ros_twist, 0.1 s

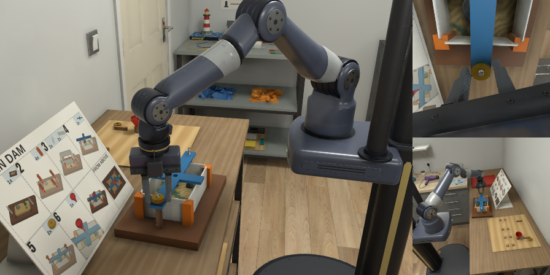R 456 465 954, -1 -1 -100, -95 -30 2, 37. Base. Camera 161 1254 1492, 20 -89 -42, -97 -22 1

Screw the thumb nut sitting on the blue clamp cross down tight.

twist: {linear: {x: 0.001, y: 0.002, z: -0.008}, angular: {x: 0.06, y: -0.04, z: 0.76}}
gripper: {position: 0.000}
cmd_vel: {linear: {x: 0.000, y: 0.000}, angular: {z: 0.00}}
